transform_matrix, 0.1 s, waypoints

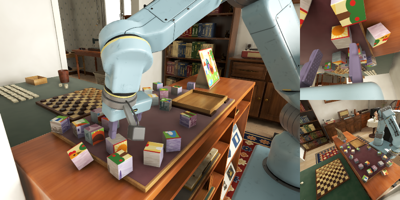R 417 390 94, 30 -5 -95, 18 98 0, 52. Base. Camera 123 633 309, 58 -74 -34, -78 -62 0
matrix: -0.937 0.185 0.295 0.417 0.176 0.983 -0.054 0.390 -0.300 0.001 -0.954 0.094; gripper: 0.052
base: 0.000 0.000 0.000

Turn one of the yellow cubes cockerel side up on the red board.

matrix: -0.862 0.188 0.471 0.431 0.165 0.982 -0.090 0.388 -0.480 0.000 -0.877 0.066
